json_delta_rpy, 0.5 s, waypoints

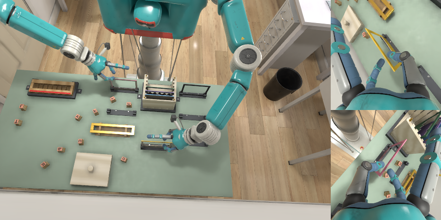R 302 -149 130, -1 58 -82, 100 1 0, 13, tips 0 -13 123, 96 0 109, 0 13 123, -96 0 109. L 593 106 112, 1 -62 -78, -100 -1 -1, 12, tips 0 13 123, 96 0 108, 0 -13 123, -96 0 108. Base. Camera 804 46 957, -39 6 -92, -5 100 8

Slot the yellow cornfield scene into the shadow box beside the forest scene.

{"right": {"position": {"x": -0.2, "y": -0.1, "z": 0.1}, "thumb": {"thumb_x": 0.0, "thumb_y": 0.7, "thumb_z": 0.1}, "index": {"index_x": 0.4, "index_y": 0.0, "index_z": 0.3}, "middle": {"middle_x": 0.0, "middle_y": -0.1, "middle_z": -0.7}, "ring": {"ring_x": -0.4, "ring_y": 0.0, "ring_z": 0.3}}, "left": {"position": {"x": 1.1, "y": 0.3, "z": -4.0}, "rotation": {"roll": 0.0, "pitch": -0.1, "yaw": 0.0}, "grip": 0.06, "thumb": {"thumb_x": 0.0, "thumb_y": -4.0, "thumb_z": 0.0}, "index": {"index_x": -0.3, "index_y": 0.0, "index_z": 0.3}, "middle": {"middle_x": 0.0, "middle_y": 4.0, "middle_z": 0.0}, "ring": {"ring_x": -0.4, "ring_y": 0.0, "ring_z": 0.0}}, "base": {"forward": 0.2, "left": 0.0, "turn_left": 0.0}}
